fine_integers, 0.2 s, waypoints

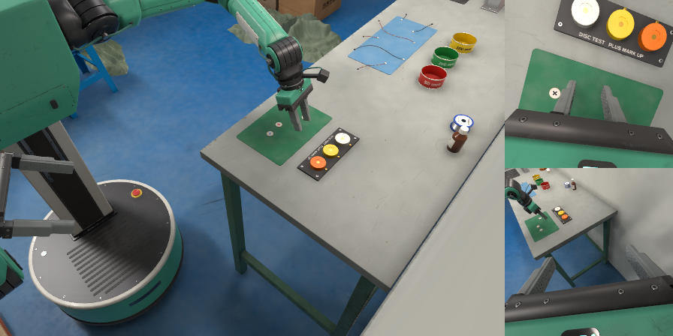R 529 -22 1125, 37 79 -49, 91 -41 4, 110. L 484 587 840, 32 7 -95, 23 -97 0, 40. Camera 970 -21 1579, -48 41 -78, 68 74 -3
52941,-2237,112471,-19488,-12990,-11669,11000,48414,58724,84021,-30441,-3581,-5103,4007

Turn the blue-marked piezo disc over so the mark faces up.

52950,-2223,112464,-19478,-12988,-11686,11000,46428,56286,84768,-30693,-2399,-5124,4007
